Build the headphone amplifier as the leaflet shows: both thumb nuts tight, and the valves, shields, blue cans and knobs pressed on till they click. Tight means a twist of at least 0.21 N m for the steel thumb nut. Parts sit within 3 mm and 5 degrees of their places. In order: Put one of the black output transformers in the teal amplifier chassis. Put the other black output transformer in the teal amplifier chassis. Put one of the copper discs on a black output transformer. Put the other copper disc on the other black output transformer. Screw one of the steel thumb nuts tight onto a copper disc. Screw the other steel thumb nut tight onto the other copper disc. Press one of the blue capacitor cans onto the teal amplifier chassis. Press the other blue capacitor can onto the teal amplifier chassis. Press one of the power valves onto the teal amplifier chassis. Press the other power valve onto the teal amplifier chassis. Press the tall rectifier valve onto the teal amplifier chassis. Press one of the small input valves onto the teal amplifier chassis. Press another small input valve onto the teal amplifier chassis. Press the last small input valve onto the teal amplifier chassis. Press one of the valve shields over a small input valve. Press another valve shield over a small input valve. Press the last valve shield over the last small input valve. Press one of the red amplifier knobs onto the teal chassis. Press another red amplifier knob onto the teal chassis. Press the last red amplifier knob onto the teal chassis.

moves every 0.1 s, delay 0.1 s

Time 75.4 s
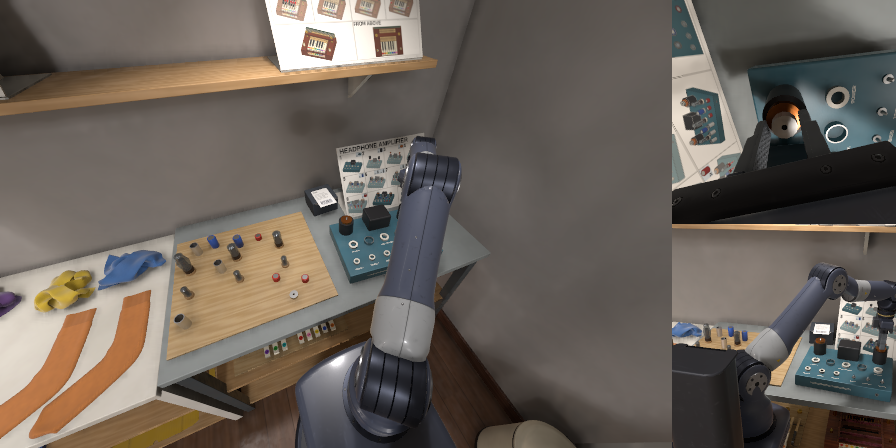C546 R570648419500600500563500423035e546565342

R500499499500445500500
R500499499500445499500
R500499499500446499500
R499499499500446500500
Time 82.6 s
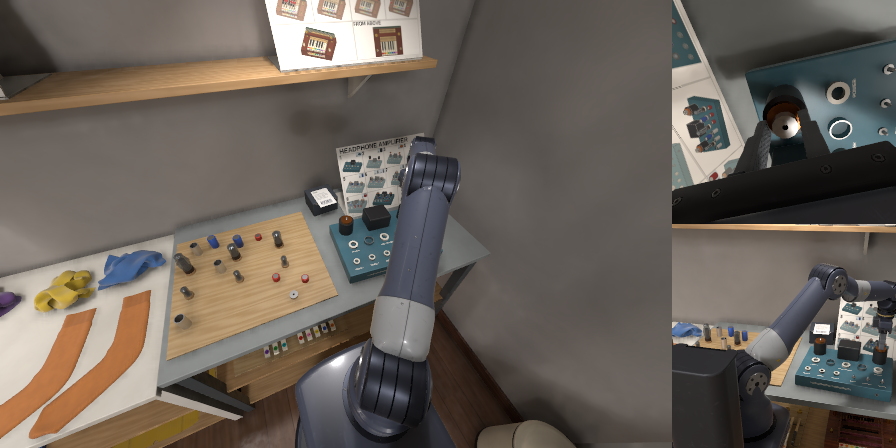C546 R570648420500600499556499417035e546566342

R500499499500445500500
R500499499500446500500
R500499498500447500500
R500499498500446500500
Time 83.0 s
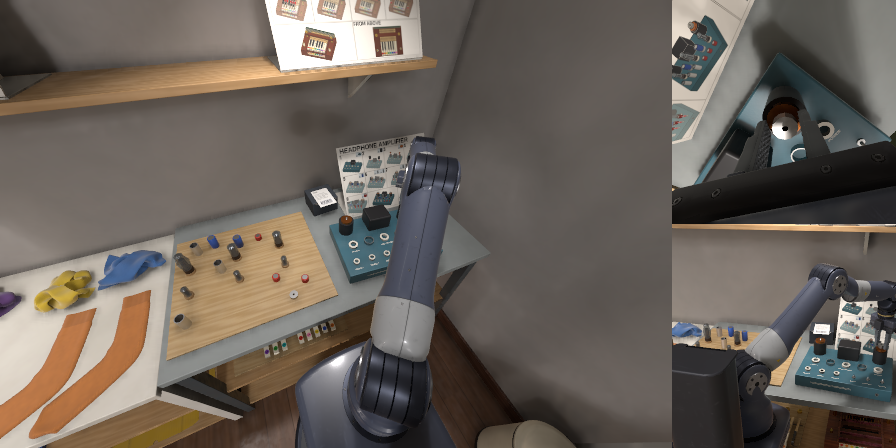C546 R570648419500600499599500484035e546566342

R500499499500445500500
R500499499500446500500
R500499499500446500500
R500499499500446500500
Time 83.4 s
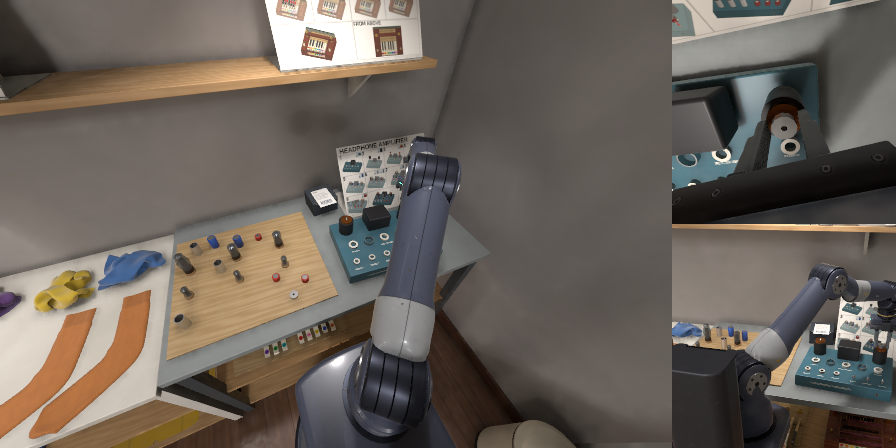C546 R570648419500600499578500563035e546566342

R500500499500446500500
R500500499501446500500
R500499499501446500500
R500498499500446499500
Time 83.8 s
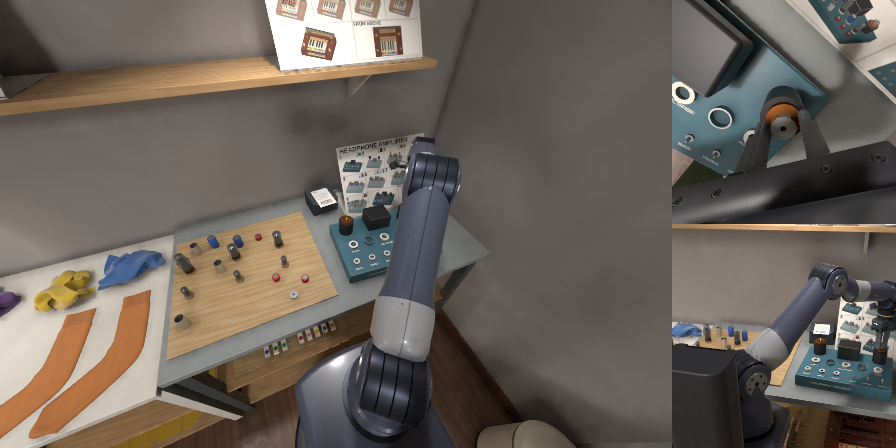C546 R570648419500600500508500600035e546565342

R499499499500446499500
R499500499500446500500
R500499499500446500500
R500499499500450500500
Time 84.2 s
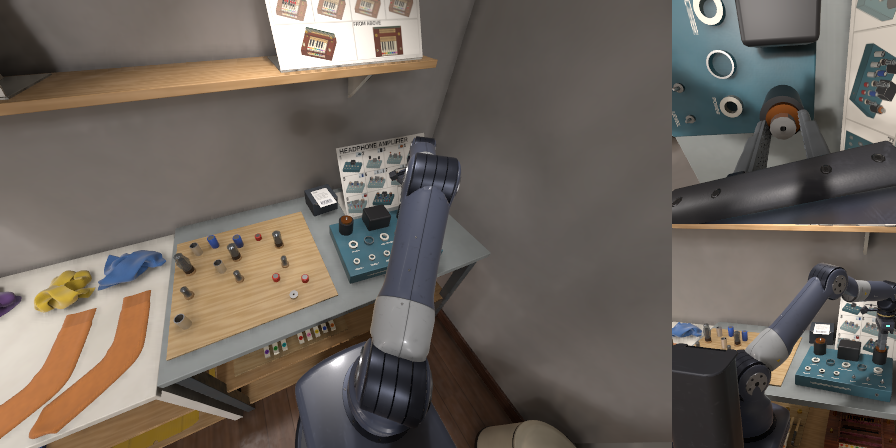C546 R570648419500600499432501574035e546566342

R500499499500469500500
R500499499500489500500
hold
R500499499500500500483
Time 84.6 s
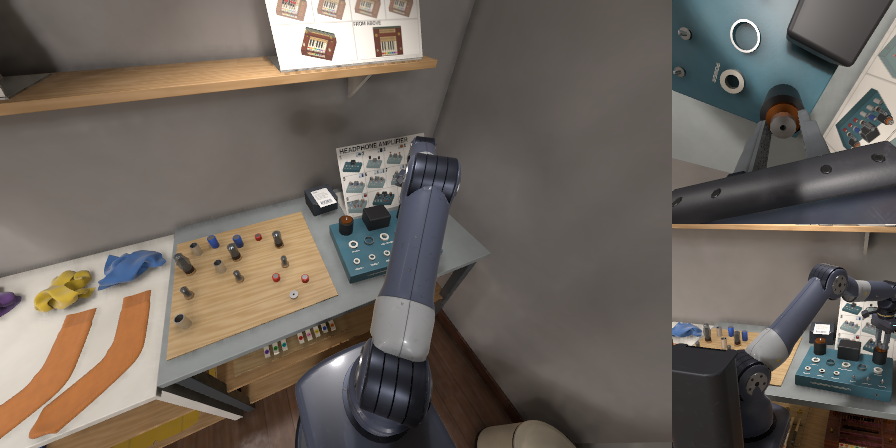C546 R570648419500600499414501552035e546566342

hold
hold
hold
R499499499501504500500
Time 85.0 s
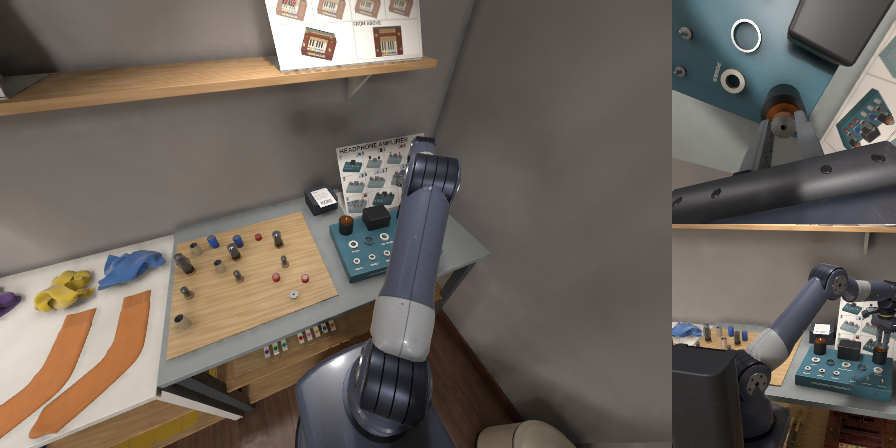C546 R570648419500600499414501552027e546566342

R499499499501523500500
R499499499500543500500
R499499499500553500500
R499499499500554500500
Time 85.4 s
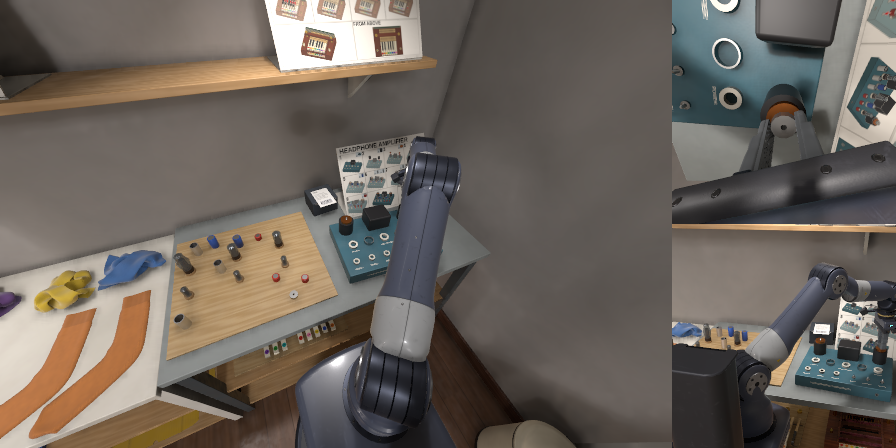C546 R570648419501600499454501589027e546565342

R499499499500554501500
R499499500501554500500
R499499500501554500500
R499499500501555500500
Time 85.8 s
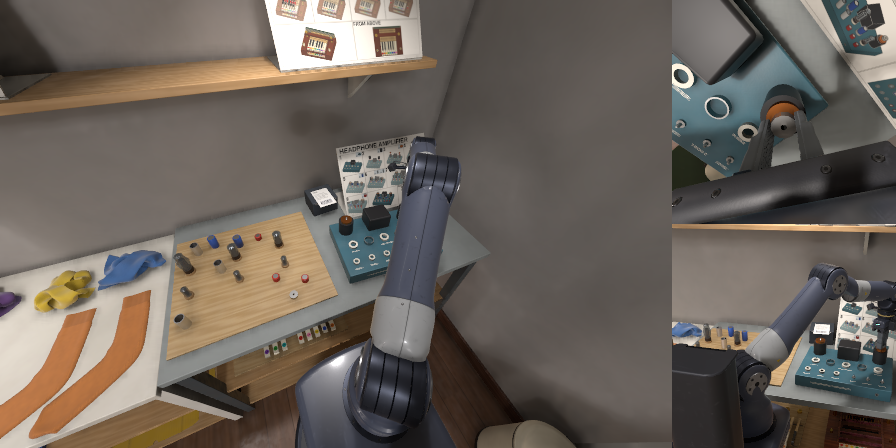C546 R571648419501600499533500594027e546565342

R499499500501554501500
R499499500501554500500
R499499500501554500500
R499499500501555500500
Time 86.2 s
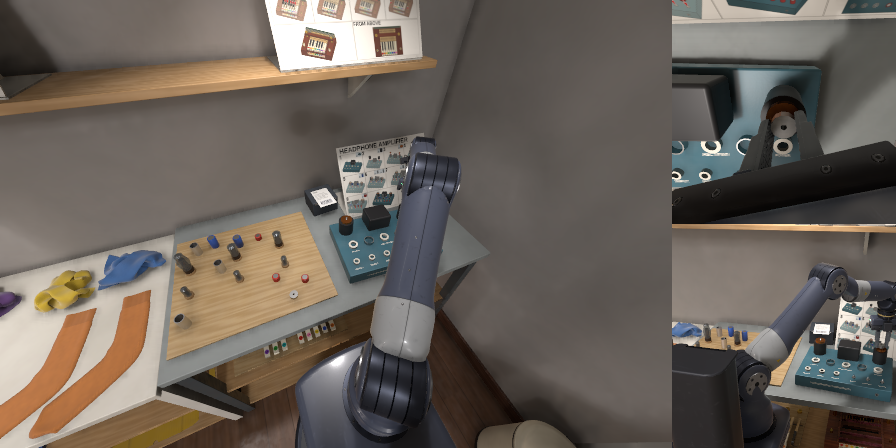C546 R570648419500600499592500540027e546565342

R499499500501554500500
R499499500500554500500
R499499500500554500500
R499499500501554500500
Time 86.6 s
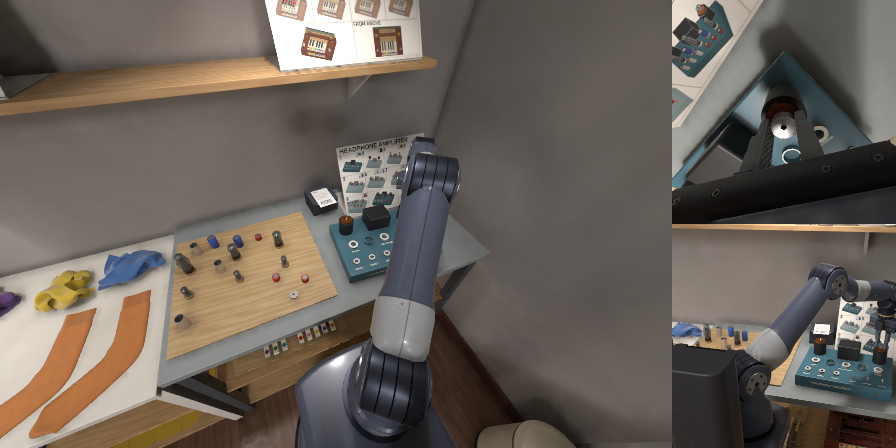C546 R570648419500600499591499460027e546566342

R500499500501554500500
R500499500501555500500
R500499500501555500500
R500499500501554500500
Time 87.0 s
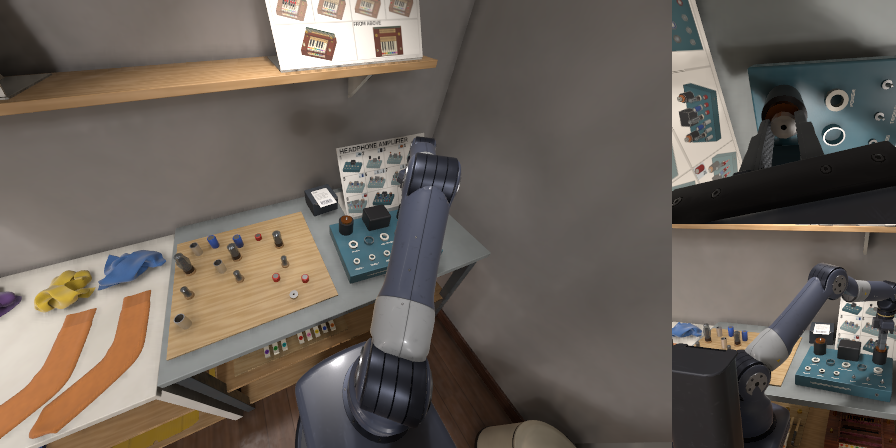C546 R570649419500600499532499405027e546565342

R500499500501554500500
R500499500501554500500
R500499500501554500500
R500499500501554500500
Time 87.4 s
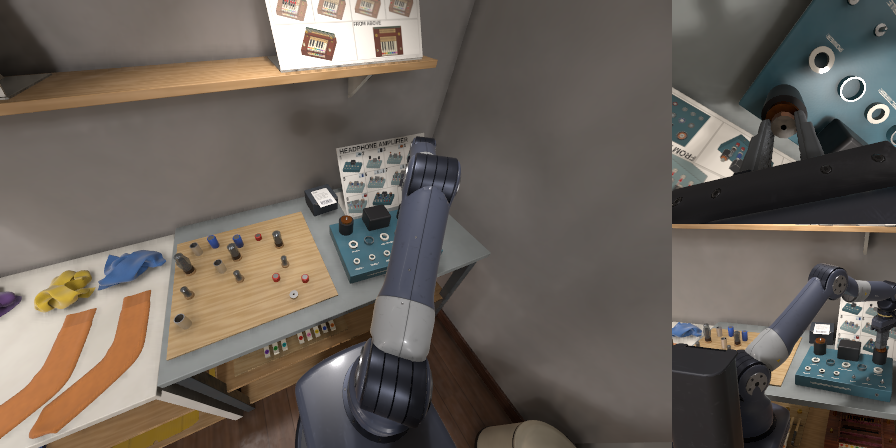C546 R570649419500600499453499412027e546566342

R500499500501554500500
R500499499501554500500
R500499499501554500500
R500499499500551500500
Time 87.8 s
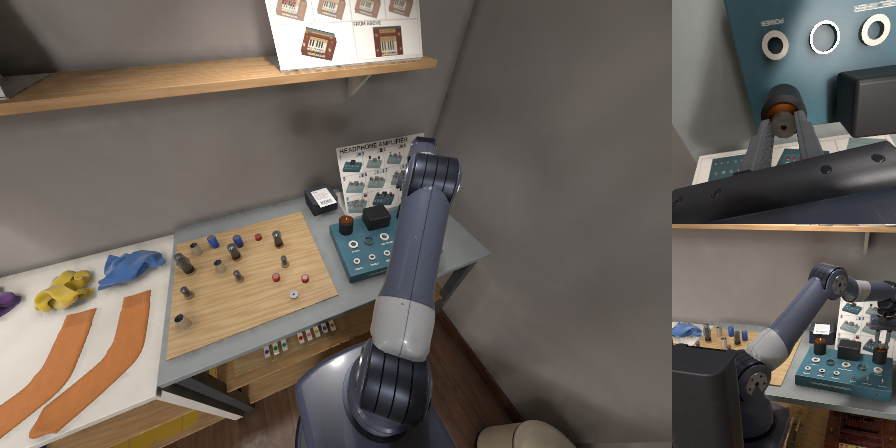C546 R570649419500600500403500474027e546565342

R500499499500532500500
hold
hold
R499499499500500500500
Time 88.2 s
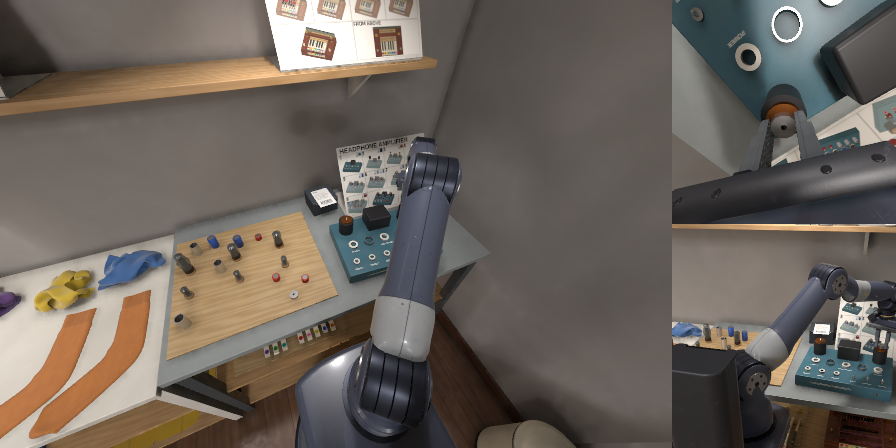C546 R570649419500600500400500502027e546565342

hold
R499499499500500500510
R499499499500500500508
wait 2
R500499499
hold
